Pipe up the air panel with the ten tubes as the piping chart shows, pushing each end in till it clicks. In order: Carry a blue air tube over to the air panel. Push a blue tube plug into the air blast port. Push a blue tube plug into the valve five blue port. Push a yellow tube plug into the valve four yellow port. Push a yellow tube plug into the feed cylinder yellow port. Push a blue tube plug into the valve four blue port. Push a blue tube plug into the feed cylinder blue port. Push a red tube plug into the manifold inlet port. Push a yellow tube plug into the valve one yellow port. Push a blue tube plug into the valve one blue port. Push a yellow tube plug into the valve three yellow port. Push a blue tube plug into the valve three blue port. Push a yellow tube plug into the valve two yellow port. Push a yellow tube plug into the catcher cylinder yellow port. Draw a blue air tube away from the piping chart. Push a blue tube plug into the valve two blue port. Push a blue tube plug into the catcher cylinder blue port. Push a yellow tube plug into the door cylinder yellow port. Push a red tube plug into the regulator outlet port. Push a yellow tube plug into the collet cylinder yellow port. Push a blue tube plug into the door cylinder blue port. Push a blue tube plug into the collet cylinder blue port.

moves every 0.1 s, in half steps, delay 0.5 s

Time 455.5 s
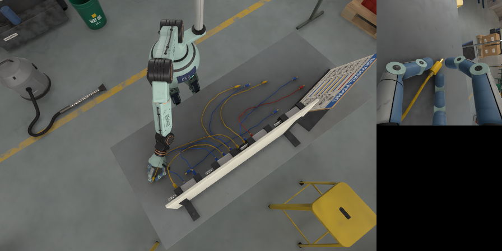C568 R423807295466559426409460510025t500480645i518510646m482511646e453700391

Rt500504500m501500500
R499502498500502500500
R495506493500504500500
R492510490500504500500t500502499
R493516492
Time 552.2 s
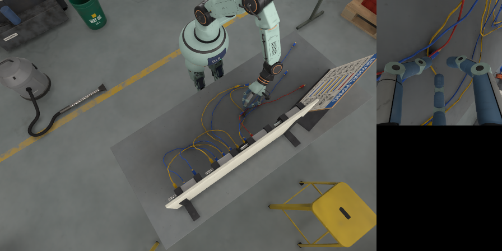C568 R558796394455574450411467531028t500478646i519511647m481511647e556675457

R493530492t500503498i496498498m504498498
R497520497t500503500i498499500m503498500
R500512500t500503499i497498499m503498499
R498504501t500505498i494497497m506496497
R482502498t500509496i490494495m510493494
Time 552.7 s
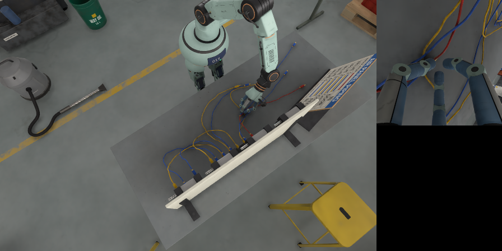C568 R553802388452574453413466535015t500485647i513508647m486508647e556680451

R465500497t500509496m510492494
R454500497i495497497
R448500497i497498498m506492496
R447502495t500497502i505504504m496499502
R446502496t500496502i505504504
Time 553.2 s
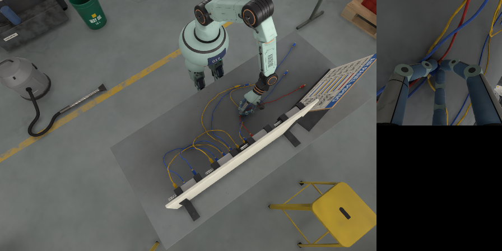C568 R552806387452574453413466536007t500488646i508505645m490508646e556684448

R446502496
R448500497
R451500498
R459498498500500500500t500495499i506503500m494503500
R478484504t500489499i510506500m490505500
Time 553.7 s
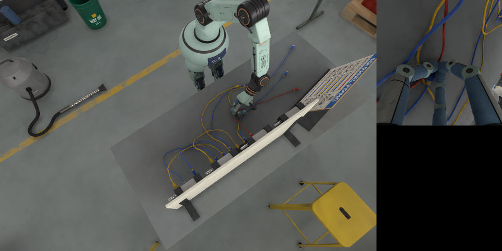C568 R540806386452574453413466536000t500490646i506502644m493506645e550682446

R501466510497500503500t500489498m491505500
R526458520491498510500
R543460532486498514500t500499500
R552474539484498516500t500503500
R549494538486500515500
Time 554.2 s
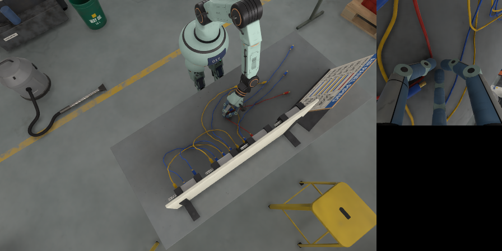C568 R527806385452574453413467536011t500484648i510506647m489506647e543680443

R537512527489500512500t500502500
R522520515492500507500
R509516507
hold
hold
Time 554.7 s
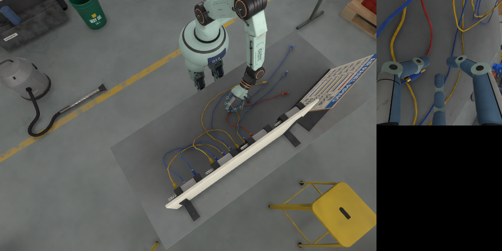C568 R534797391447566446415463538031t500475646i519511647m481511647e549675451

hold
hold
R519492506501502497500
R540482511504508494500
R562476514507512491500
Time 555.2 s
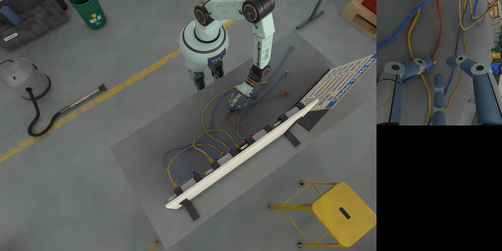C568 R539800395443559442418460540030t500477646i519511647m481511647e557681452

R578474517509516488500
R590476521510518486500
R597482523512520485500
R602490524514522485500
R601498522512522485500
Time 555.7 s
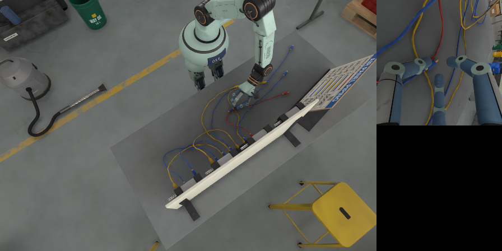C568 R543798396443561445418461542030t500477646i519511647m480511647e558679454

R594506520510520486500
R585512519510516486500
R567514515509514488500
R548514511506510492500
R525508506502506495500
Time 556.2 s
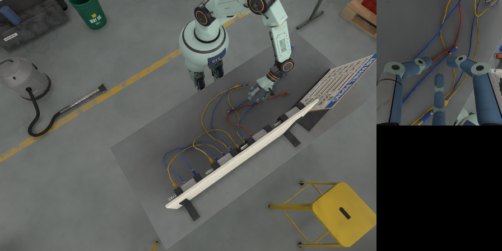C568 R568793403444573461421467552030t500477646i519511647m480511647e563678460

hold
hold
hold
hold
R490514497t500504500i495497500m504497500
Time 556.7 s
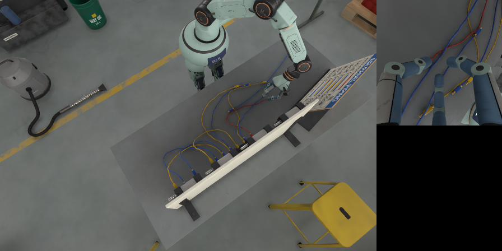C568 R589796407447581475426471560030t500477646i520511647m480511647e571686461

R481528494500502500500
R482542496t500504500m504497500
R487548498t500504500i495497500m505498500
R493540498t500504500i495497500m505498500
R496528499t500504500i495497500m505498500
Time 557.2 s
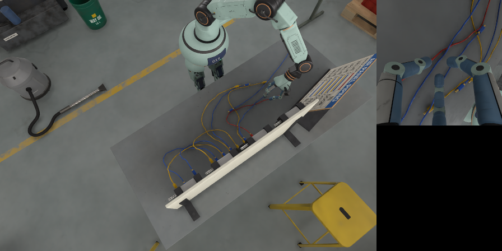C568 R590796408448582475426471561030t500477646i520511647m480511647e571687461

R500514500t500504501i495497500m505497500
R503506501t500504501i495497500m505497500
R513502506t500504501i495497500m505497500
R524502513t500505500i495497499m505497499
R536502517500498500500t500505500m505497499
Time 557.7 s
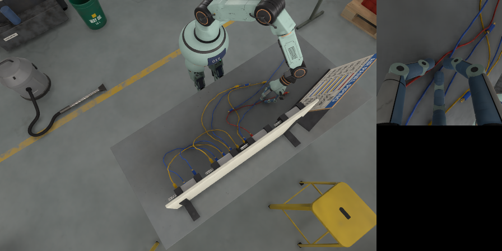C568 R586806407448582476427471562015t500483646i513508647m487508647e572692458

R543500521500496500500t500505500i494496499m506497499
R543500521t500505500
R543502521500496500500t500507499i493496498m507496498
R543502521t500504498m505496497
R543502521t500508496i488493493m510493494
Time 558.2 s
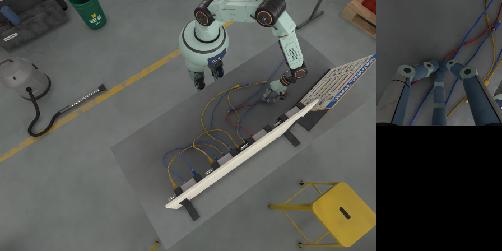C568 R589808408448582476427471562001t500491647i507504648m493504647e574694458

R538502518502498499500t500511494i484490490m515490491
R531498515502496499500t500512494i483489489m516490490
R513480506t500505496i490494492m509494493
R488462496t500492498i504501496m496502497
R459452487498500501500t500484499i513507498m487507498
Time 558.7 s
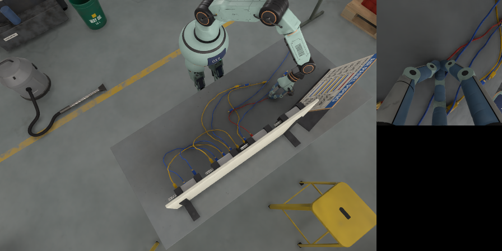C568 R600808413448582474425471559000t500494648i506505650m494505649e579698463

R436452482497498503500t500485500i513508499m487507499
R422456479
R415464475499498504500
R410474474498496507500
R406480474496496508500m499501500
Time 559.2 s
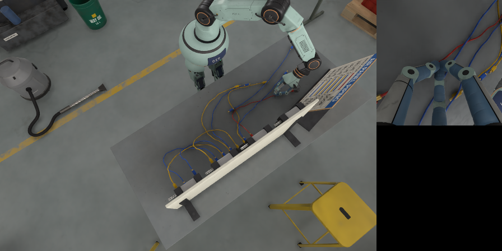C568 R605804416449582474424471558000t500492647i507504648m494504647e580696465

R406486474496496506500
R406490474498498505500
R406496474498498505500
R405500472498496505500
R415508475498496505500
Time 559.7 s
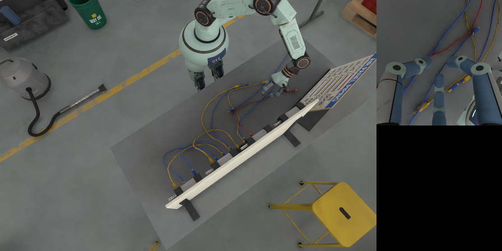C568 R584793410447580471423470556029t500477647i519511647m481511646e569681463

R425514480498498505500
R447522487
R469524492499498503500
R485518495
hold
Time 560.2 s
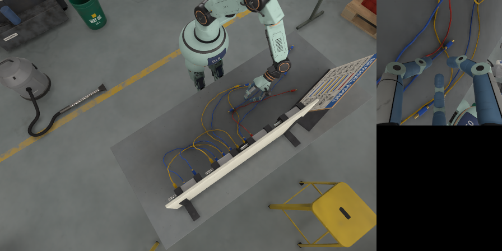C568 R558791403445576467423468555029t500477647i519512647m480511646e557674459

hold
hold
R489504493t500503499i497498499m502499499
R476510485501502497500t500506497i493496497m506496497
R465518478506504492500t500502499i498499499m501499499
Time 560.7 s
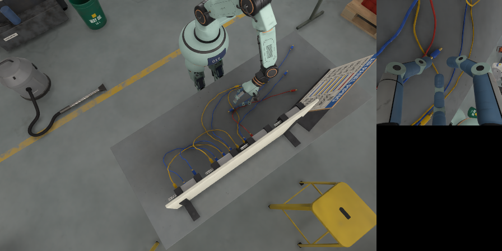C568 R546796399443574465423467554029t500477647i519512647m480511646e553675454

R464526477508504487500t500503499i496497498m504497499
R470534481507502489500t500505498i494496497m506496497
R478538486504502492500t500506498i493495497m508496497
R488534491t500496502i504503502m496503502
R497526497t500498502i502502502m498502502
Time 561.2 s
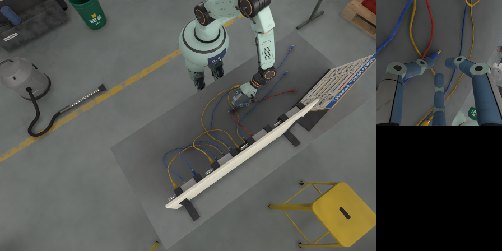C568 R542798397444575466423467555021t500481645i516509645m484510645e552675453

R498514501t500499503i502501504m498501504
R498506501t500503501m506497502
R500506500t500503501i498499501m502499501
R500506500i496497500m500499500
R498506501502500499500t500501500i496498498m504497498
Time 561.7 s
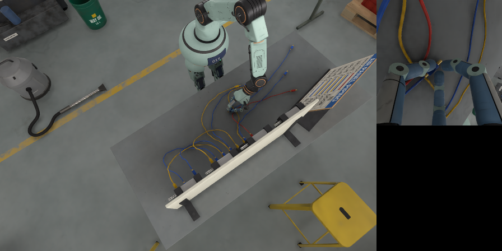C568 R536807393449581470422471555015t500483645i513507644m487508644e548679446

Rt500504498i492496496m508493496
Rt500507496i490494493m513491493
Ri492495495
Rt500505498i496497498m509492495
Rt500503499i499500501m505494497
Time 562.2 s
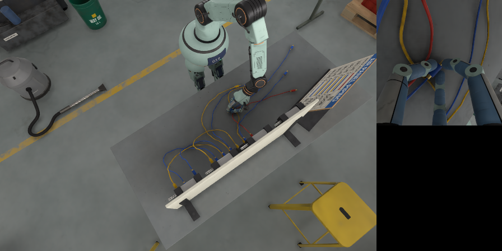C568 R536808393449581470422471555011t500487646i511506647m488509647e548680445

hold
R498500501
R498496501
R500492500
R500486500t500505498
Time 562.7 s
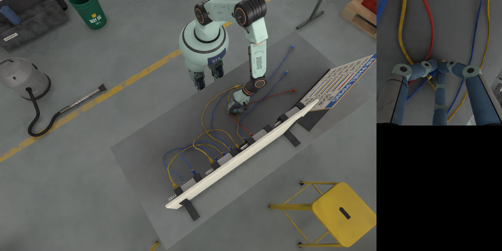C568 R536808393449581470422471555004t500488645i506503643m491508646e548680445

R497476497499496503500t500502499i500501500m503496498
R490464495498494505500t500501500i501501500m501498499
R476458487496492506500t500501500i499500500m502498499
R462458477496490506500t500498501i502501501m499500500
R451472469498490505500t500501499i497499499m503498498
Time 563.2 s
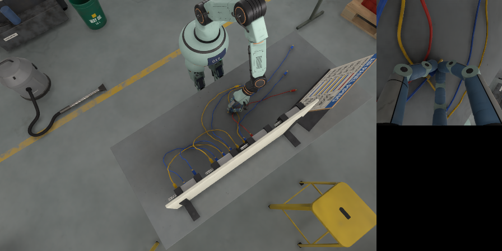C568 R536806393449581471422471555002t500489645i505503644m492506645e548680446

R442490461498490505500t500503498i495497497m506497497
R439506458497490503500t500505498i493497497m507497497
R443516459498492501500i494497497m507497497
R463532473500494500500t500499501i499501500m501500500
R483546489500496500500t500499502i503502502m497502502
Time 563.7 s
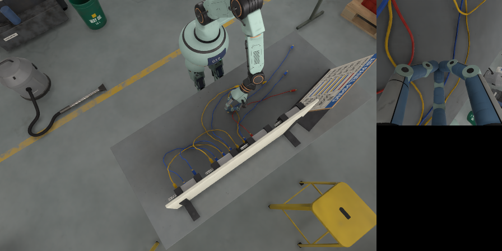C568 R530797389448578465419469550002t500489645i507504645m492504645e543673449

R500542500t500499500i499500500m501500500
R508530506t500502499i496498498m504498498
R506516506t500500501i501501501m499501501
hold
hold
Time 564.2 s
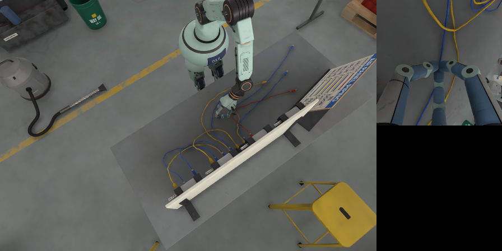C568 R516801380450577460416468544000t500490645i507503645m493503645e535675443

R506484504500502500500t500497500i503502500m497502500
R517468511498506501500t500487500i511507500m489507500
R536460523499508503500t500488500
R551464537499508503500
R567470546499510503500
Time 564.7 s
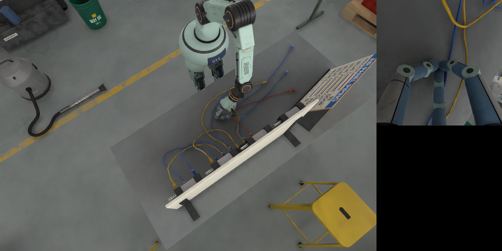C568 R517807381450577460416468544003t500490647i508504646m492504646e537680440

R576478552501510502500
R575488550501510502500
R565498545499510503500
R548508534499508503500
R533514520500508500500
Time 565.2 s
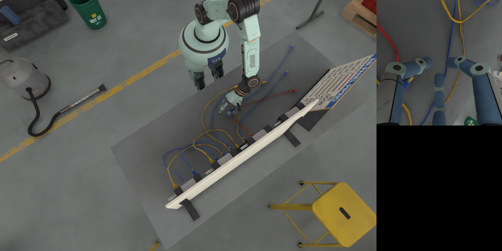C568 R526798387447576462419468549027t500478647i518511646m482511646e541675446

R516512509500506500500
hold
R500500500
hold
R497500499500498500500t500506500i496497500m505497500
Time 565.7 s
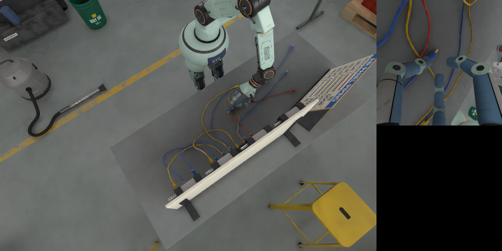C568 R543797398442574466424467556029t500477647i519511646m481511646e552675453

R490504491499494503500t500503500i499499500m501499500
R482508485497490503500t500505498i494497498m506496498
R479510484498484505500t500506500i496498500m504497500
R481514488496478506500t500504500
R483522489496480506500t500503501i498499501m503499501
R484528491497484503500t500503500i497498500m504498500
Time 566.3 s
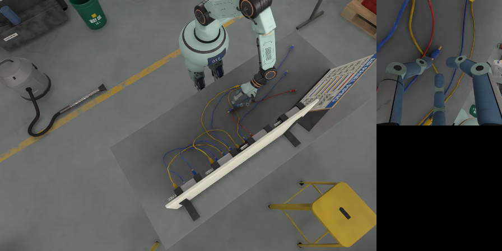C568 R544798399442574466425467557025t500480647i518510646m482510647e553677453

R488528491t500501499i499499499m502499499
R494526496t500505498i494497497m506497497
R499516498t500501499i499499499m502499499
R497504499t500504499i496497498m505497498
R487502492t500506498i493496497m508494496
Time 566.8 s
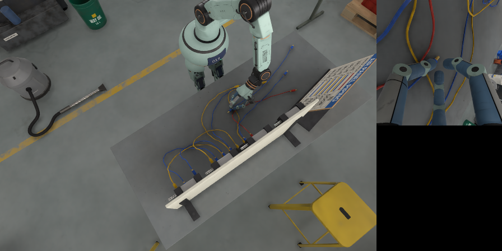C568 R538803395444570455418464546013t500486647i513508646m487507647e553679450

R472502482t500507497i492495496m509494495
R464500475i494497497
R461500473
R458500472i497498498
R458502472t500504498m506493496
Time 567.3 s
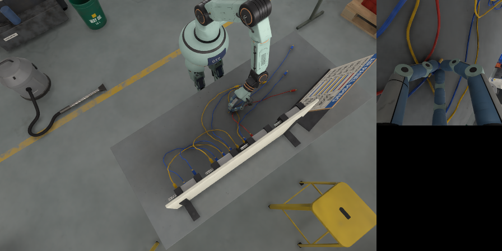C568 R537807394445570454417464544005t500490645i509505644m491506645e553682448

R460502472
R461502473
R461502473
R467498478i497499499m505494496
R485484488499500503500t500500499i501501500m500496498
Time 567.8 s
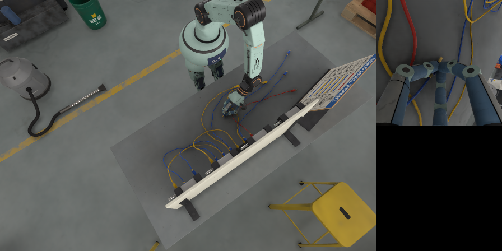C568 R527807387445570454417464544001t500491645i506503643m494507645e547682443

R505466502t500492501i508506503m493501501
R526458519494502506500t500487502i513508503m487506502
R540458530491504510500t500488502i512507503
R549474536491506512500
R548490534491506512500
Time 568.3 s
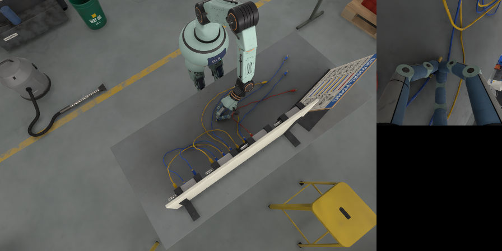C568 R517806380445570454418464544000t500491645i506503643m494506645e540683439

R536510525493504509500
R522518515496502506500
R509516507m499500500
hold
hold
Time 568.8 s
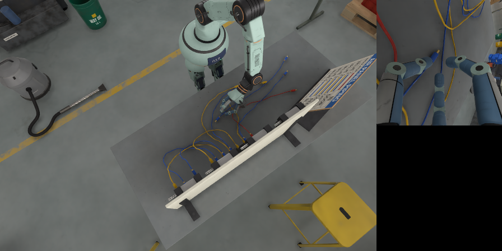C568 R526797387439563451422461549028t500478647i519511646m482511646e546678446

hold
R483506493500490500500
R469512490500480500500
R467514490500480500500
R474512492500482500500
R486506496
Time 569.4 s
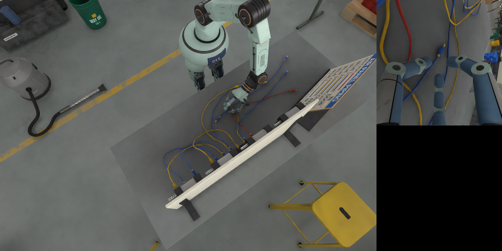C568 R530800390436559451424460551029t500477647i520511647m480511646e552682447

R496502499
hold
hold
R490504489
R479508478
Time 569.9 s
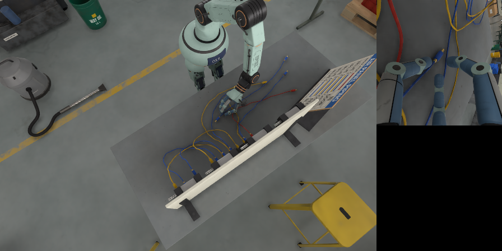C568 R524802388443559442418459540029t500477647i520511647m480511646e548682444

R473518471
R474526473
R483528483
R494526494t500506500i495497500m505497500
R497520499t500510501i490494500m509494500
